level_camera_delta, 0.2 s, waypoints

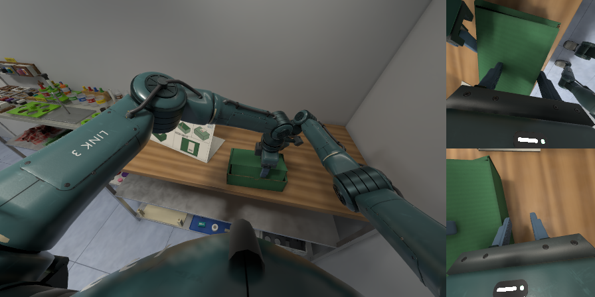R 188 487 513, -56 81 15, 19 -5 98, 39. L 153 447 373, 2 99 15, -15 15 -98, 72. Base. Head 6 44. Camera 554, 0 69 72, 100 0 0

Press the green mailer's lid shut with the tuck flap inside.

R500500500500500500501 L499505496495500501516 B500500500
